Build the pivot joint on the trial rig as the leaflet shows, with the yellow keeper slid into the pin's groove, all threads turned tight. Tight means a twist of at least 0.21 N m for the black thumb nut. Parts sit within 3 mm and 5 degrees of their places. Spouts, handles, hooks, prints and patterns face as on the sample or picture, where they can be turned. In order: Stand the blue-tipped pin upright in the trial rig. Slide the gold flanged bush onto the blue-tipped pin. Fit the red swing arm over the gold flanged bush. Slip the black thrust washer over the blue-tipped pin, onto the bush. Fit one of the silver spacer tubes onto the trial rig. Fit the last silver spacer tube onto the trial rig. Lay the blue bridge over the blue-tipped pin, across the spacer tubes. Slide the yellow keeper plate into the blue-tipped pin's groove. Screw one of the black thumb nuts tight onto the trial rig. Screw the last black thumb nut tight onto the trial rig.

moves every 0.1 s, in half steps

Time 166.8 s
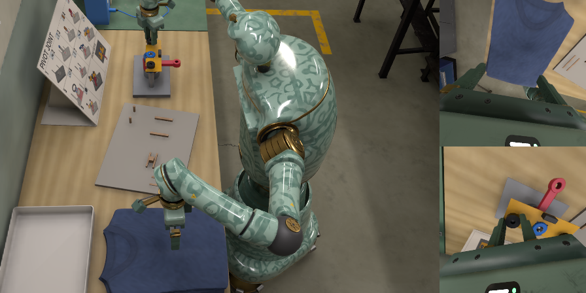C550 R459810631501600500556500417030e519772665 L490788418500600500485500599110e555756395

R502498500500474500500
R502498500
hold
hold
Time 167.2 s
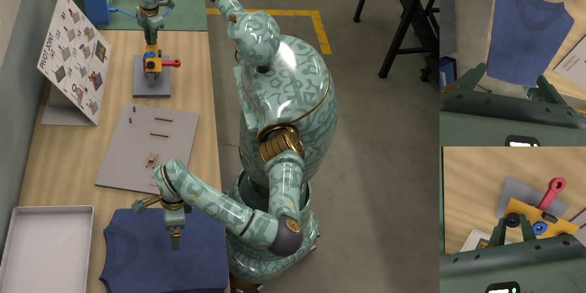C550 R459810630500600500565500424030e519772664 L490788417500600500485500599110e555756395

hold
R502498500500498500510
R502498500500498500509
hold
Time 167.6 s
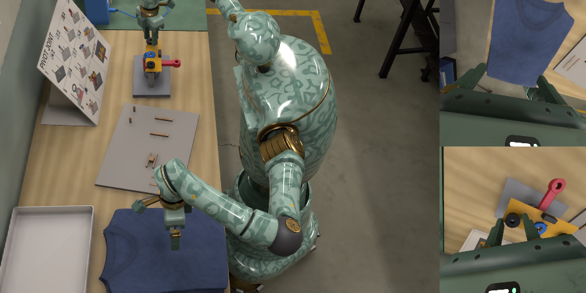C550 R459809630500600500565500424039e519772665 L490788417500600500485500599110e555756395

hold
R502494500
R502474500
R502450500
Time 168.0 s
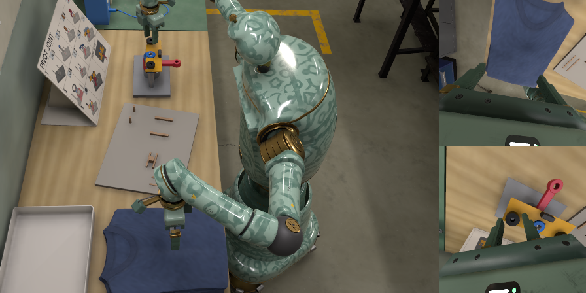C550 R459806630500600500566500425039e519772664 L490788417500600500485500599110e555756395

R500432500
R500426500
R500438498
R502458500
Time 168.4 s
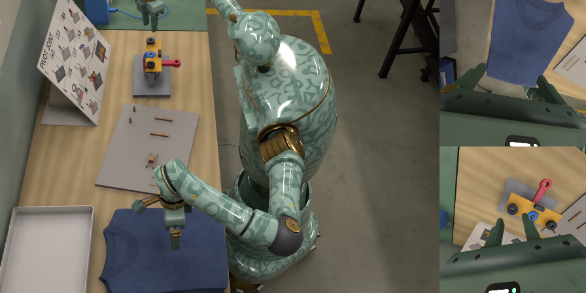C550 R459793630500600500566500425039e515769663 L490788417500600500485500599110e555756395

R502480500
R500492500
hold
hold
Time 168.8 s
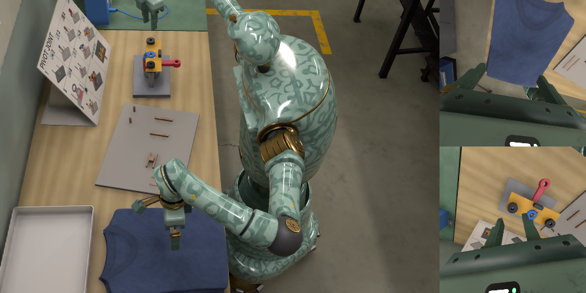C550 R459791630500600500566500425039e514768662 L490788417500600500485500599110e555756395

R502500500
hold
hold
hold
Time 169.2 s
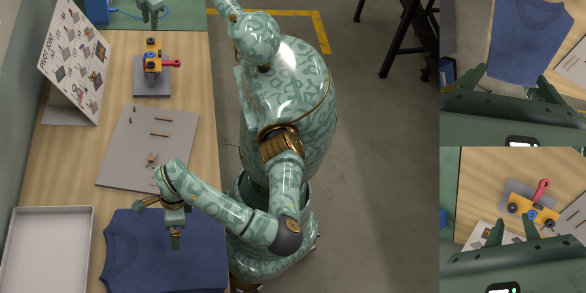C550 R459791630500600500566500425039e514768662 L490788417500600500485500599110e555756395

hold
hold
hold
hold
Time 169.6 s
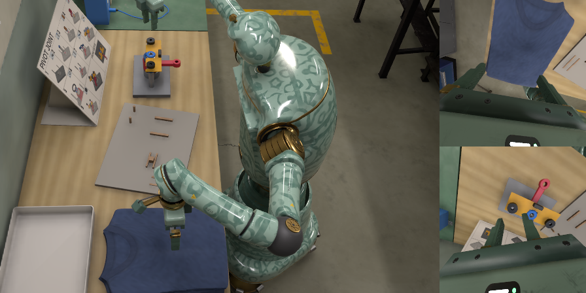C550 R459791630500600500566500425039e514768662 L490788417500600500485500599110e555756395

done
